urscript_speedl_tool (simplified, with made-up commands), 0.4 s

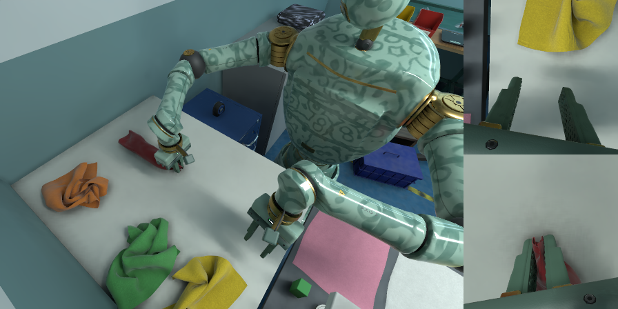R -161 612 406, 0 100 1, -52 1 -85, 10. L 82 533 136, -31 91 -29, -69 -1 72, 43. Base. Camera 1405, 3 79 61, 100 -4 0

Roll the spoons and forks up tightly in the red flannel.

right: speedl(in_tool([0.000, 0.000, 0.000, 0.00, 0.00, 0.00]), a=5)
right: rq_move(240)
left: speedl(in_tool([0.000, 0.000, 0.000, 0.00, 0.00, 0.00]), a=5)
left: rq_move(155)
set_base([0.000, 0.000, 0.000])
